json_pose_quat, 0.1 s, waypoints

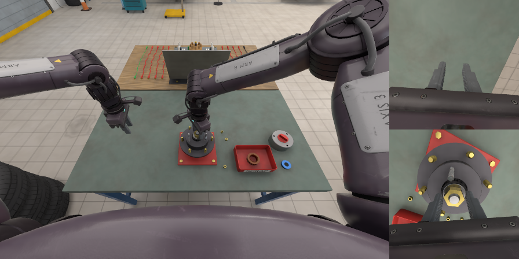R 479 -14 151, 0 0 -100, 87 50 0, 42. L 479 288 193, 0 0 -100, -100 -9 0, 30. Base. Head 0 55. Camera 129 2 684, 57 0 -82, 0 -100 0
{"right": {"position": [0.479, -0.014, 0.151], "rotation": [0.001, -0.500, -0.866, 0.002], "gripper": 0.042}, "left": {"position": [0.479, 0.288, 0.193], "rotation": [0.000, 0.738, -0.675, 0.000], "gripper": 0.030}, "base": [0.000, 0.000, 0.000], "head": [-0.001, 0.961]}

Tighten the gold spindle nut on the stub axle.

{"right": {"position": [0.479, -0.014, 0.150], "rotation": [0.000, -0.366, -0.931, 0.003], "gripper": 0.002}, "left": {"position": [0.479, 0.287, 0.193], "rotation": [0.000, 0.736, -0.677, 0.003]}, "head": [0.001, 0.962]}
